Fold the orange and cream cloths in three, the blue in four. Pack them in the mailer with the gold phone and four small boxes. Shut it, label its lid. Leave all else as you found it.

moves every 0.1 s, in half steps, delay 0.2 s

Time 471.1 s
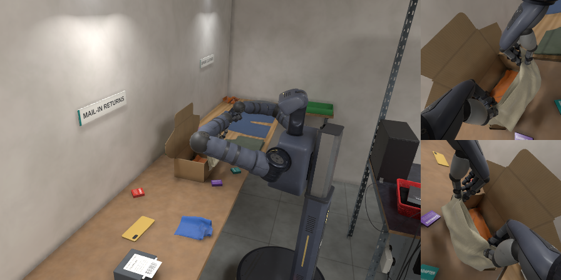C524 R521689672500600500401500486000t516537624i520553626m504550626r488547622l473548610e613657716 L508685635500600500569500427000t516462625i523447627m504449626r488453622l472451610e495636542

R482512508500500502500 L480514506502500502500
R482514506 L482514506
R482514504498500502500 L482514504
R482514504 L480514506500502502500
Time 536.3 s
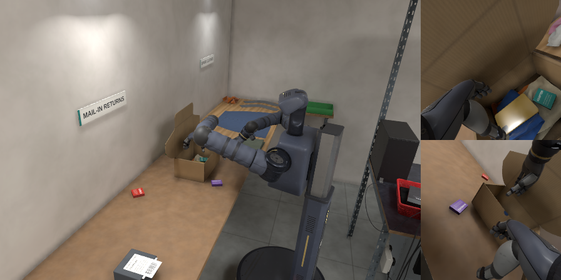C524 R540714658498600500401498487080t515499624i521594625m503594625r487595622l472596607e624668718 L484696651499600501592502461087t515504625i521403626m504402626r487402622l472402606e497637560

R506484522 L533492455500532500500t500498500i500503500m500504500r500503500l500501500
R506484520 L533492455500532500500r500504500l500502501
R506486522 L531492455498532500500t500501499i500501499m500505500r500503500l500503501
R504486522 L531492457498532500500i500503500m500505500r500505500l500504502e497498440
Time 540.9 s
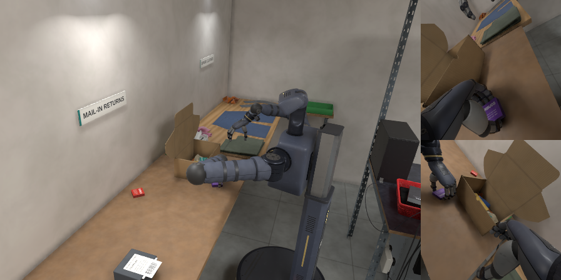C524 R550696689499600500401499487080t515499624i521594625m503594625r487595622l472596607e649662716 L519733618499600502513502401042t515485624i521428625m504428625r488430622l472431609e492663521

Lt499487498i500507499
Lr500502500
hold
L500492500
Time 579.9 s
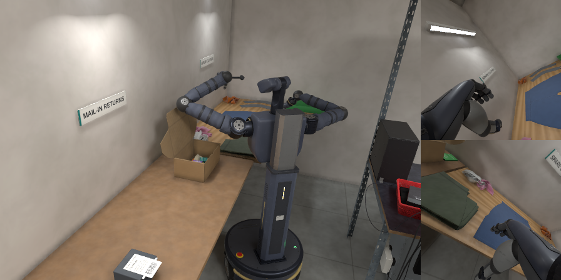C524 R634694780498600501408498540096t515489623i521603625m504604625r487605622l472602604e721662727 L528624754496579561505561421050t515486625i521421626m504420625r488420622l473418609e467634666

B500500529
R496498498 L496500496 B500500542
L494500496 B500500553
R496500500 L496500498500498500500 B500500562
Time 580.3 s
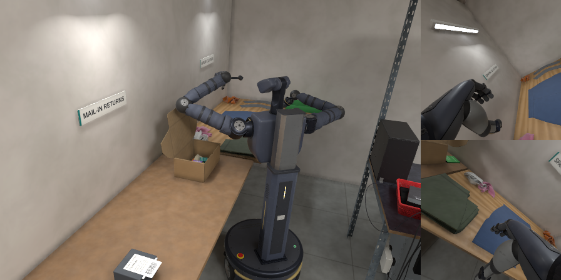C524 R626694781498600501406498535096t515489623i521603625m504604625r487605622l472602604e717662732 L522624749492579561510561421050t515486625i521421626m504420625r488420622l473418609e467634661

B500500569
B500500573
B500500575
L498500498 B500500575
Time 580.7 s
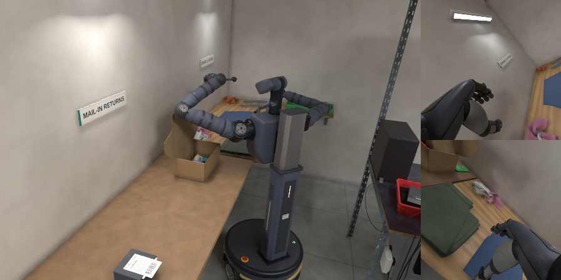C524 R596694784498600500401498513096t515489623i521603625m504604625r487605622l472602604e695662757 L502624729479579557527561426050t515486625i521421626m504420625r488420622l473418609e468634629

B500500573
B500500567
B500500559
B500500550
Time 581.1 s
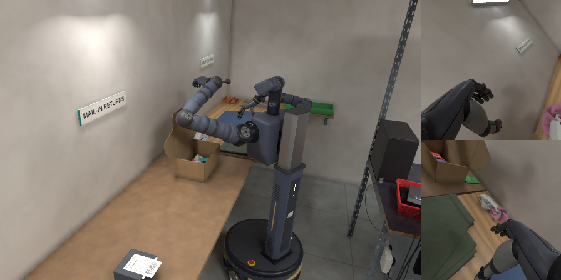C524 R571694780498600500400498494096t515489623i521603625m504604625r487605622l472602604e675662771 L488624708468579552541561432050t515486625i521421626m504420625r488420622l473418609e473634606

L502500502 B500500539
L502500502 B500500526
B500500512
R504500502 L502498504
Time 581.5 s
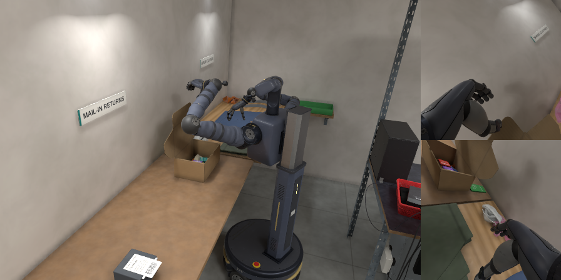C524 R553694774498600500402498480096t515489623i521603625m504604625r487605622l472602604e656662781 L481624691461579547550561439050t515486625i521421626m504420625r488420622l473418609e482634587

hold
L502500502
hold
hold
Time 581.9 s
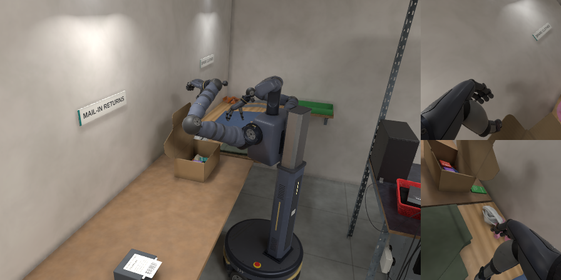C524 R552694774498600500402498479096t515489623i521603625m504604625r487605622l472602604e653662782 L481624691460579547551561439050t515486625i521421626m504420625r488420622l473418609e483634585

hold
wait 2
R502500500 B500500501
R504500500 B500500502
R504500502500502500500 L500500496 B500500504
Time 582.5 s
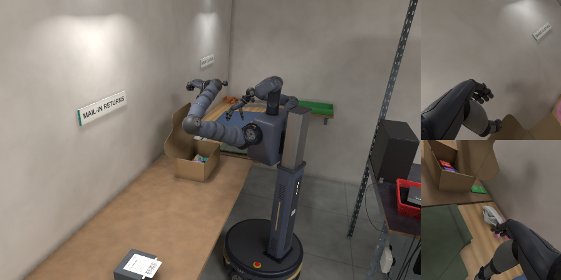C524 R552694774498600500402498479096t515489623i521603625m504604625r487605622l472602604e653662782 L481624691460579547551561439050t515486625i521421626m504420625r488420622l473418609e483634585

R504500502 L498500494500498500500 B500500506
R506500502 L498500494 B500500507
R508498504500502500500 L498500494 B500500508
R512498506 L500500494 B500500510
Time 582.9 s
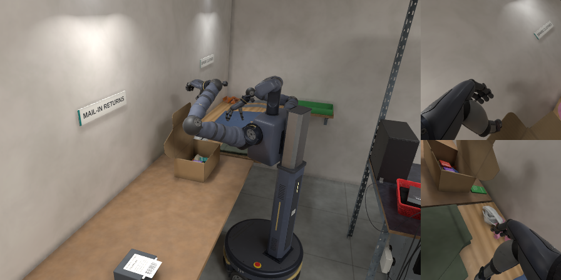C524 R551694774498600500402498479096t515489623i521603625m504604625r487605622l472602604e653662782 L480624688459579546552561440050t515486625i521421626m504420625r488420622l473418609e484634583

R514500506500502500500 L500498494500498500500 B500500511
R516500504500504500500 L500498494 B500500512
R518500506500504500500 L498500496 B500500513
R520500510500504500500 L498500496 B500500515
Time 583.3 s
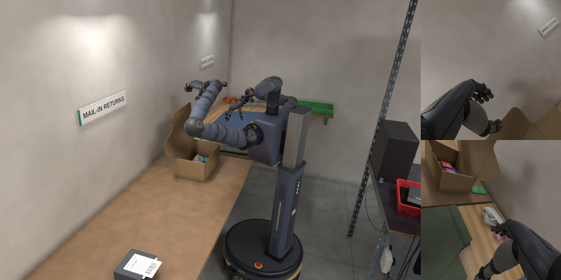C524 R550694773498600500403498477096t515489623i521603625m504604625r487605622l472602604e652662783 L479624683458579544555561443050t515486625i521421626m504420625r488420622l473418609e486634579

R522500510500506500500 L498500494500498500500 B500500516
R524500510500506500500 L500500494 B500500517
R526500509500506500500 L500500496 B500500517
R528500511500506500500 L500500496 B500500518
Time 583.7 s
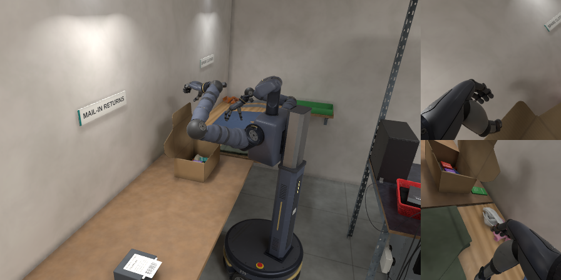C524 R549694773498600500403498477096t515489623i521603625m504604625r487605622l472602604e650662783 L477624676455579541558561446050t515486625i521421626m504420625r488420622l473418609e490635572

R530500513500508500500 L500500496 B500500519
R532500513500508498500 L500500496500498500500 B500500521
R532500513500508498500 L500498494 B500500521
R534500513500508500500 B500500522
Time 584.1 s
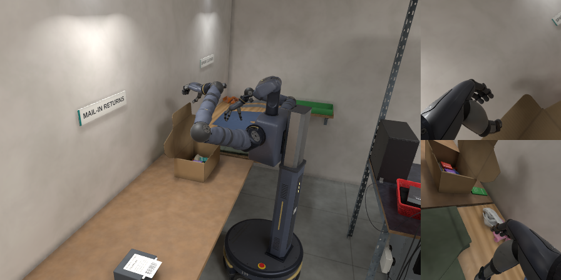C524 R548694772498600500403498476096t515489623i521603625m504604625r487605622l472602604e650663783 L476624668453579539561561450050t515486625i521421626m504420625r488420622l473418609e495635565

R536500515500508500500 L500500496 B500500523
R536498515500508500500 B500500523
R538498515500508500500 L500500498 B500500523
R540500517500510500500 L500500498 B500500524
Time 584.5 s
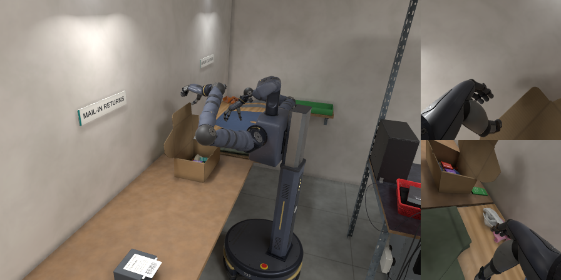C524 R548694772498600500403498476096t515489623i521603625m504604625r487605622l472602604e649663783 L475624658450579535565561454050t515486625i521421626m504420625r488420622l473418609e502636558

R540500517500510500500 L500500498500498500500 B500500525
R540500517500510500500 L500500498 B500500525
R542500517500510500500 B500500525
R542500517500510500500 B500500525
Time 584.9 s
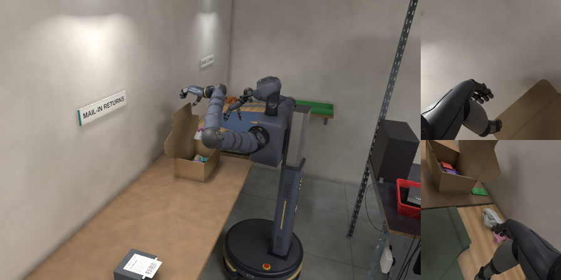C524 R547693772498600500403498476096t515489623i521603625m504604625r487605622l472602604e648663782 L475624650448579531568561459050t515486625i521421626m504420625r488420622l473418609e507636552

R542500517500510500500 B500500525
R542500517500510498500e542508477 B500500524
R542500519500510498500e540508477 B500500524
R542500519500508500500e541506473 B500500524
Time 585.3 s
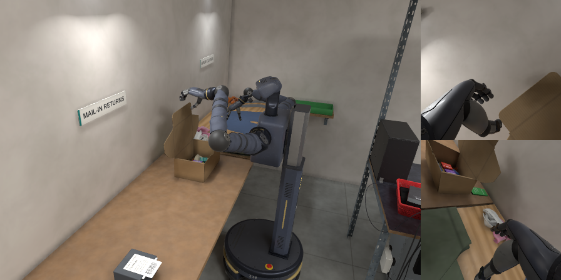C524 R548694772498600500403498476096t515489623i521603625m504604625r487605622l472602604e648664780 L475624639445579527571561465050t515486625i521421626m504420625r488420622l473418609e516636544

R542500517500508500500e543506469 B500500524
R542500517500510500500 B500500524
R540500517500510500500 B500500524
R540500517500510500500 B500500523
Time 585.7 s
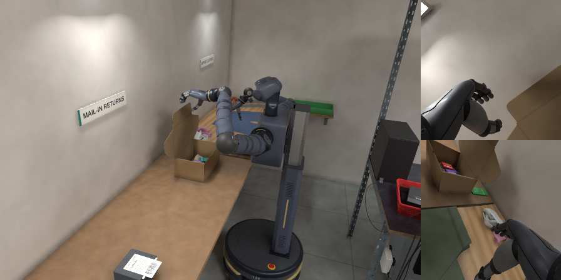C524 R548694772498600500403498476096t515489623i521603625m504604625r487605622l472602604e648665777 L476624630443579523573561470050t515486625i521421626m504420625r488420622l473418609e524636538

R540498517500510500500 L500500502 B500500522
R540498517500508498500 L500500504500502500500 B500500521
R538500515500508498500 L500500504 B500500520
R536500515500510500500 L498500504 B500500519
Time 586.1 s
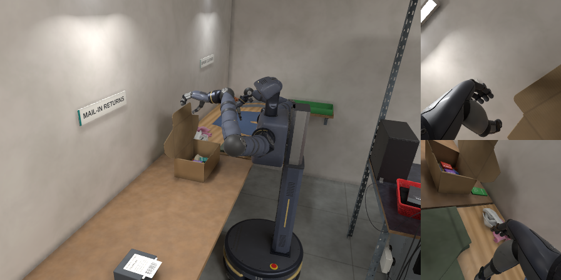C524 R548693772498600500403498476096t515489623i521603625m504604625r487605622l472602604e648666775 L478624623442579519575561475050t515486625i521421626m504420625r488420622l473418609e530636534

R534500515500508500500 B500500519
R534500513500508500500 L500500502 B500500518
R532500513500508500500e528512475 L500500502 B500500517
R530500513500506500500 L498500504500502500500 B500500515
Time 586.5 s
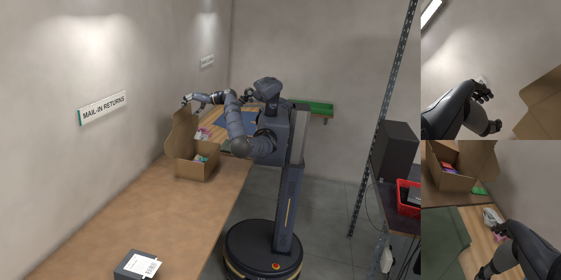C524 R549694773498600500403498477096t515489623i521603625m504604625r487605622l472602604e648667771 L479624615441579516576561479050t515486625i521421626m504420625r488420622l473418609e539635530

R528500513500506500500 L498500504 B500500514
R526500511500506500500 L498500504 B500500513
R524500510500506498500 L500498504 B500500512
R522500508500506498500 L500500504 B500500511
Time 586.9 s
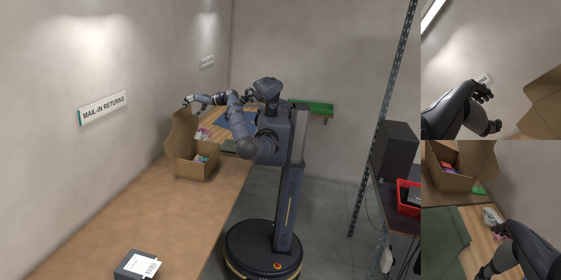C524 R550694773498600500403498477096t515489623i521603625m504604625r487605622l472602604e648669768 L481624611441579514577561482050t515486625i521421626m504420625r488420622l473418609e543635527

R522500508500506500500 L498500504500502500500 B500500510
R520500508 L498500504 B500500508
R516500508500504500500 L498498506 B500500507
R514500508 L498500506 B500500505
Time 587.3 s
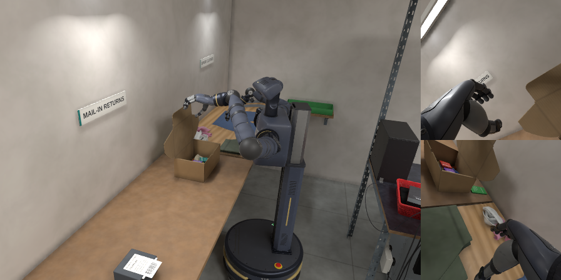C524 R551694773498600500402498478096t515489623i521603625m504604625r487605622l472602604e648670766 L482624608440579513577561483050t515486625i521421626m504420625r488420622l473418609e547635526

R512500506500502500500 L498500506500502500500 B500500504
R510500504500502500500 L498500506
R508500502 L498500506
R506500502500502500500 L498500504500502500500
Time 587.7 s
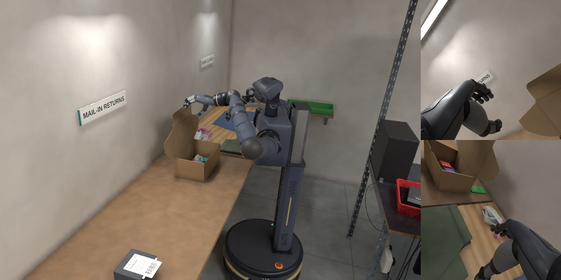C524 R552694774498600500402498479096t515489623i521603625m504604625r487605622l472602604e649670764 L482624608440579513578561484050t515486625i521421626m504420625r488420622l473418609e547634526

R504500502 L498500504
hold
hold
L500500500
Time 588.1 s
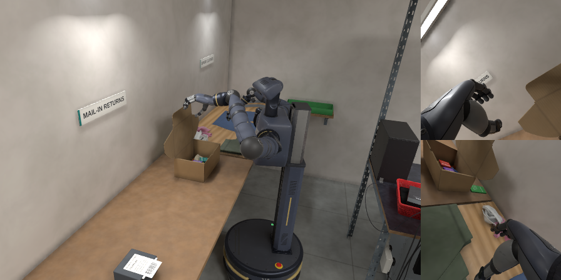C524 R553694774498600500402498480096t515489623i521603625m504604625r487605622l472602604e650670764 L481624609440579513577561483050t515486625i521421626m504420625r488420622l473418609e547634526

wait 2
R468506497500488500500
R434510493500476500500
R418514492500472500500
R420516492500474500500
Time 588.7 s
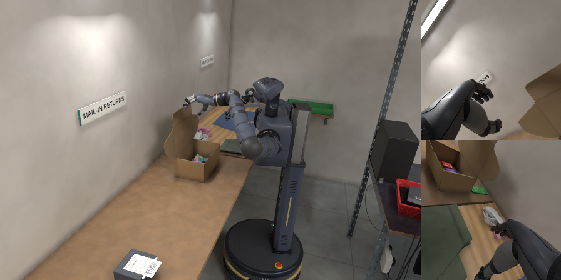C524 R546695773498600499404498471096t515489623i521603625m504604625r487605622l472602604e644669770 L482624609440579513577561483050t515486625i521421626m504420625r488420622l473418609e547634526

R422512492500474500500
R424512492500472500500
R422512492500472500500
R422514492500472502500
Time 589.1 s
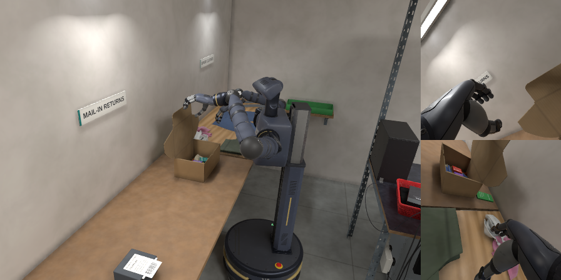C524 R531697772499600499411498455096t515489623i521603625m504604625r487605622l472602604e631667779 L481624609440579513577561483050t515486625i521421626m504420625r488420622l473418609e547634526

R422514492502474502500
R422512492502474500500
R422512490500472500500
R424512490500474502500
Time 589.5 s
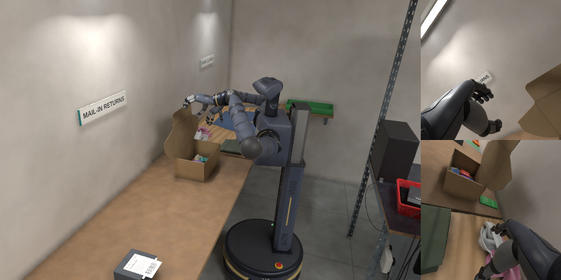C524 R514700770499600499422499437096t515489623i521603625m504604625r487605622l472602604e612665787 L481624609440579513577561483050t515486625i521421626m504420625r488420622l473418609e547634526

R428514489500476502500
R434516487500480500500
R436516485500482500500
R436516485502482500500
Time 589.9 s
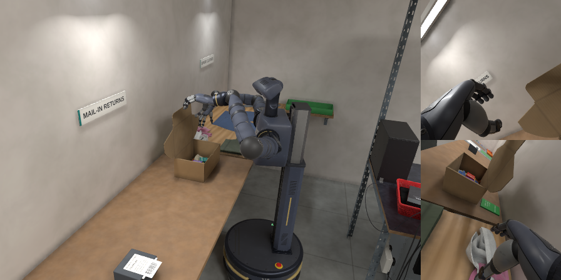C524 R496704767499600498437498422096t515489623i521603625m504604625r487605622l472602604e587663790 L481624609440579513577561483050t515486625i521421626m504420625r488420622l473418609e547634526

R436516485502482502500e422494490 Le500500500
R434514485500482502500
R434512487500482502500
R436516485500482500500
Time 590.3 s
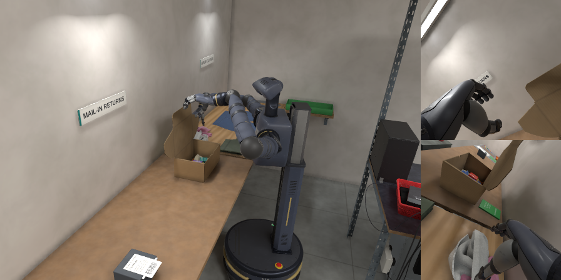C524 R484707765499600499447498415096t515489623i521603625m504604625r487605622l472602604e574663789 L481624609440579513577561483050t515486625i521421626m504420625r488420622l473418609e547634526

R436516485500482500500
R438516481500484500500
R453518467
R469518453
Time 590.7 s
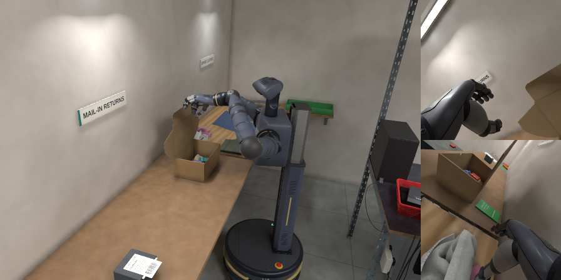C524 R468711761500600498460498408096t515489623i521603625m504604625r487605622l472602604e552664782 L481624609440579513577561483050t515486625i521421626m504420625r488420622l473418609e547634526

R477516446
R479516444e480500488
R477518444e480498486
R477518444
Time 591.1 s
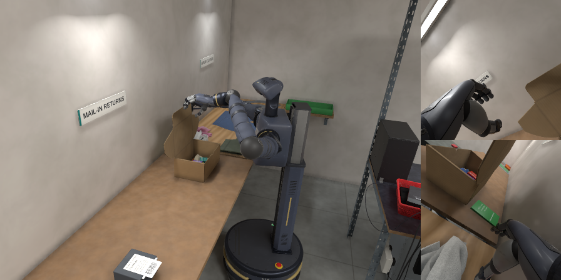C524 R462715750500600498461498408096t515489623i521603625m504604625r487605622l472602604e546665778 L482624609440579513577561483050t515486625i521421626m504420625r488420622l473418609e547634526

R477518444
R479516446500502500500
R487510468
R496504490
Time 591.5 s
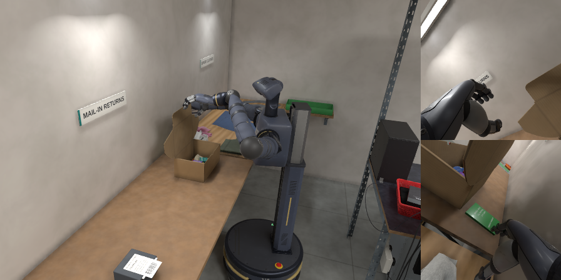C524 R457718739500600498461498408096t515489623i521603625m504604625r487605622l472602604e542666776 L481624609440579513577561483050t515486625i521421626m504420625r488420622l473418609e547634526

R500500500500500502500
hold
hold
R494502482
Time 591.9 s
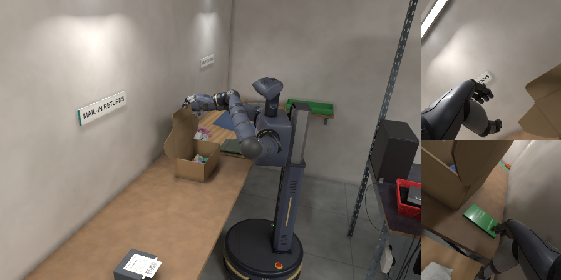C524 R456719737499600499460498408096t515489623i521603625m504604625r487605622l472602604e540667774 L481624609440579513577561483050t515486625i521421626m504420625r488420622l473418609e547634526

R487506462i500502499
R485508454
R485508456500502500500e480496484
R487508456
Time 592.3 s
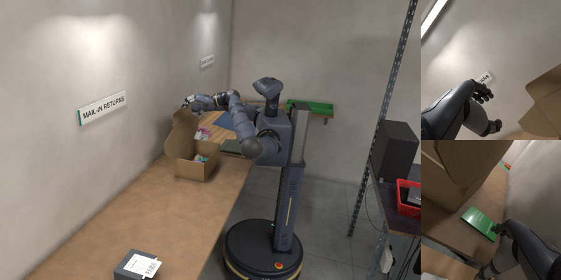C524 R454720732499600499460498408096t515490624i521602625m504604625r487605622l472602604e538667773 L481624609440579513577561483050t515486625i521421626m504420625r488420622l473418609e547634526

R487508456t500499500m500501500r500501500l500502499
R487508456
R485508456498502500500
R485508456
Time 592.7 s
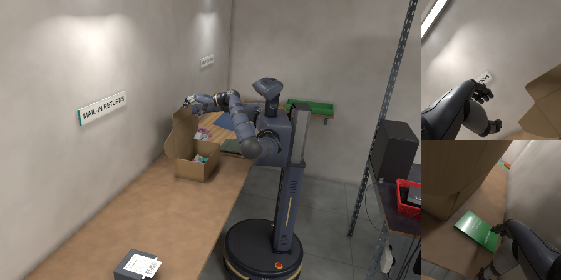C524 R451722721499600499459498409096t515489623i521600626m504605625r487606622l472603603e533667768 L481624609440579513577561483050t515486625i521421626m504420625r488420622l473418609e547634526

R485508458
R489510468
R494516476
R494518480
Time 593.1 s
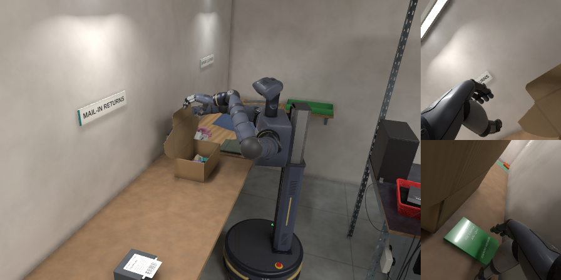C524 R448724712499600498459498409096t515489623i521600626m504605625r487606622l472603603e529669764 L481624609440579513577561483050t515486625i521421626m504420625r488420622l473418609e547634526

R494516482
R496516490e494502492
R500516498e500502498
R502516500e500504500
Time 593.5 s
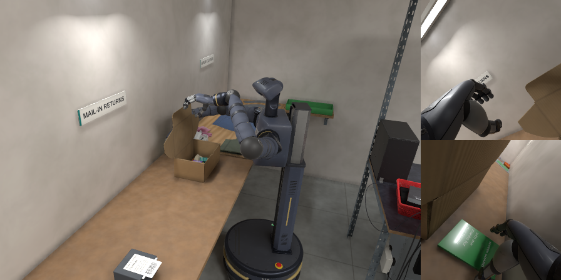C524 R447728709500600498459498409096t515489623i521600626m504605625r487606622l472603603e527670762 L481624609440579513577561483050t515486625i521421626m504420625r488420622l473418609e547634526

R500516500
R498514500
R500514500
R502508500
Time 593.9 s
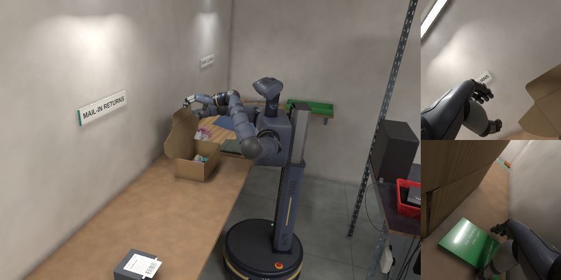C524 R447731709499600498459498409096t515489623i521600626m504605625r487606622l472603603e526671761 L481624609440579513577561483050t515486625i521421626m504420625r488420622l473418609e547634526

hold
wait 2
R500502500
hold
R500502500
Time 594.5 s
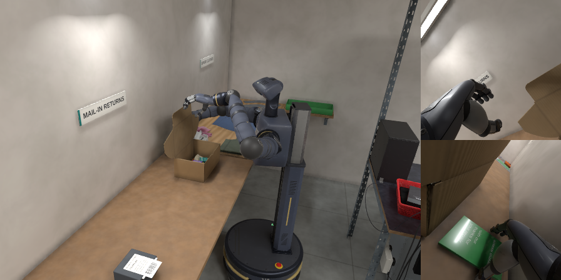C524 R447732709499600498459498409096t515489623i521600626m504605625r487606622l472603603e527672761 L481624609440579513577561483050t515486625i521421626m504420625r488420622l473418609e547634526

hold
R500502500
R500504500
hold
hold
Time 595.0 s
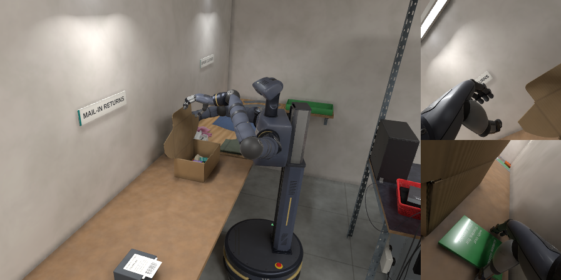C524 R447733709499600498459498409096t515489623i521600626m504605625r487606622l472603603e526673761 L481624609440579513577561483050t515486625i521421626m504420625r488420622l473418609e547634526

hold
Rt500506501i500499499m500495500r500495500l500496502
hold
Rt500507501i500500499m500495500r500495500
Rm500495500r500495500
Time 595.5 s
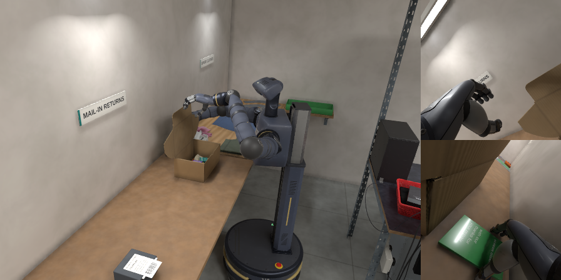C524 R447733709499600498459498409095t515491624i521598627m504603625r487603622l472601604e526673761 L481624609440579513577561483050t515486625i521421626m504420625r488420622l473418609e547634526

Rm500495500r500495500l500501500
Ri500506498m500495500r500495500l500504498
Ri500508498m500495500r500495500
R500502500t500502499m500495500r500495500
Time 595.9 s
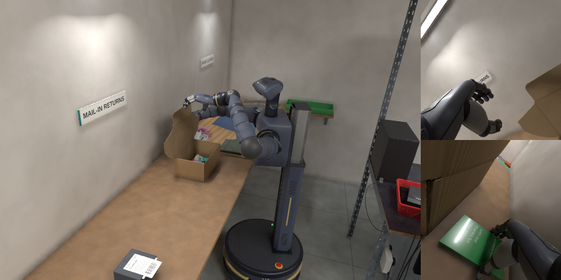C524 R447733709499600498459498409084t515496625i521595627m504596625r487596622l472601604e526672761 L481624609440579513577561483050t515486625i521421626m504420625r488420622l473418609e547634526

Rt500504500m500495500r500495500
Rt500505500m500495500r500495500
Rt500506500m500495500r500495500
Rt500502500m500500499r500502500
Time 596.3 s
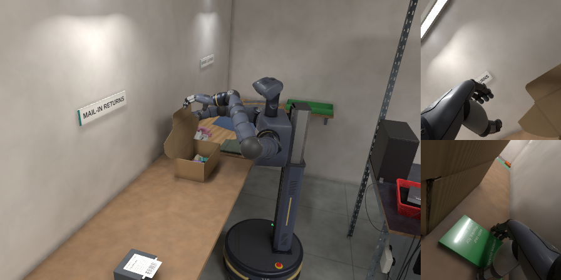C524 R447733709499600498459498409084t515497624i521603625m504591625r487590622l472603603e526673761 L481624609440579513577561483050t515486625i521421626m504420625r488420622l473418609e547634526

Rt500507501i500498501m500499500
R500502500t500512502i500495502m500498500
Rt500515501i500494501m500496500r500499500
Rt500513501
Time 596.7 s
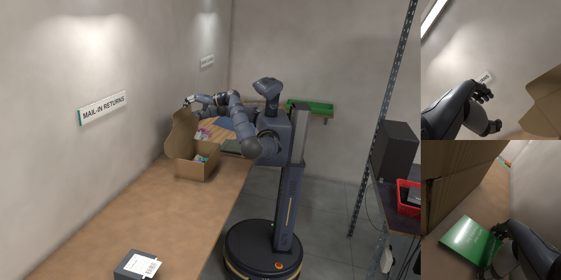C524 R447733709499600498459498409082t516499624i521601626m504591625r487592622l472603603e526673761 L481624609440579513577561483050t515486625i521421626m504420625r488420622l473418609e547634526

Ri500498501m500494500
R500502498t499511501m500493500r500498500
hold
hold
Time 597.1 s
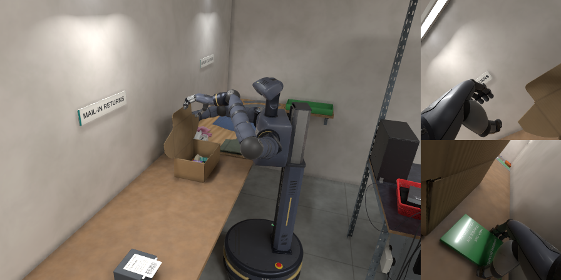C524 R447733709500600498459498409077t516501625i521595627m504591625r487592622l472603603e526672761 L481624609440579513577561483050t515486625i521421626m504420625r488420622l473418609e547634526

R500502500t499512500
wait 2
R500496500m501492499r501498500
R500492500i500499500
R500488500
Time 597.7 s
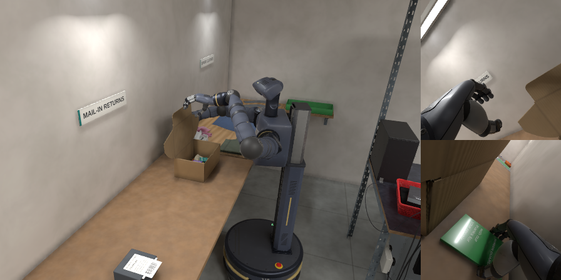C524 R447733709500600498459498409076t516502625i521596627m504591625r487591622l472603603e526672761 L481624609440579513577561483050t515486625i521421626m504420625r488420622l473418609e547634526

R500486500500500502500
R502484504
R502484510
R504484512
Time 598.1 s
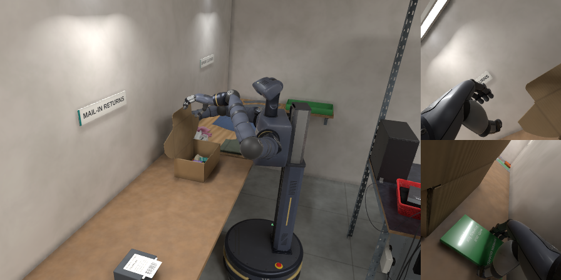C524 R447730709499600498459498409076t516502625i521595627m504591625r488591621l472603603e527671762 L481624609440579513577561483050t515486625i521421626m504420625r488420622l473418609e547634526

R504486510
R502492506
hold
hold
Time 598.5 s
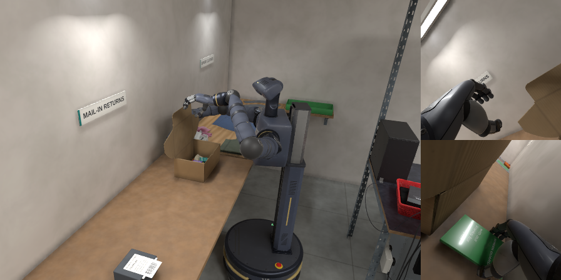C524 R447728711499600498459498409076t516502625i521595627m504591625r488591621l472603603e528670763 L481624609440579513577561483050t515486625i521421626m504420625r488420622l473418609e547634526

R506494516
R511488532
R513484540
R513484540
